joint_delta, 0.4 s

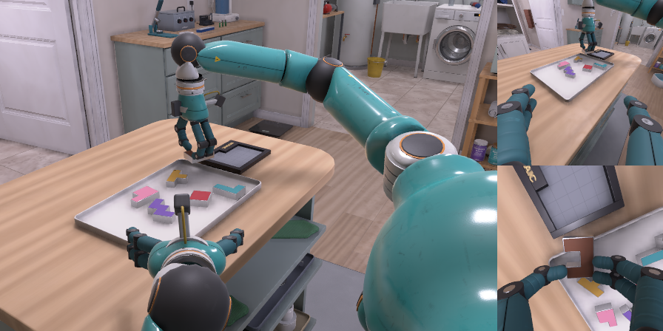R joints 113 88 -69 81 -80 101 61, 547 -422 48, -1 0 -100, -77 64 1, 33, tips 0 -26 129, 12 24 131, -12 24 131. L joints 70 44 -19 142 60 -67 110, 419 -36 96, 36 -87 -34, -93 -38 -2, 126, tips 0 75 145, 12 -74 147, -12 -74 147. Torso joints 353. Base. Camera 216 456 461, 20 -88 -43, -97 -23 1

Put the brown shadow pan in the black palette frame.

R496555471492512479848485t500504498i500497499m500497499 L499500499500499501499500
